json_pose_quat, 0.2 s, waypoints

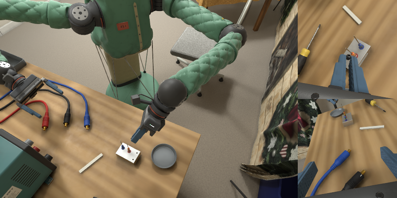R 533 -514 130, 73 54 -42, 57 -82 -8, 110. L 818 -280 110, 3 -68 -73, -76 46 -47, 7. Camera 1109 -354 704, -56 26 -79, 46 89 -4
{"right": {"position": [0.533, -0.514, 0.130], "rotation": [0.191, -0.810, -0.230, -0.504], "gripper": 0.110}, "left": {"position": [0.818, -0.280, 0.110], "rotation": [0.138, 0.392, -0.843, 0.341], "gripper": 0.007}}

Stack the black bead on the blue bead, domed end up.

{"right": {"position": [0.533, -0.514, 0.131], "rotation": [0.190, -0.810, -0.231, -0.504]}, "left": {"position": [0.813, -0.286, 0.115], "rotation": [0.174, 0.448, -0.801, 0.358], "gripper": 0.005}}
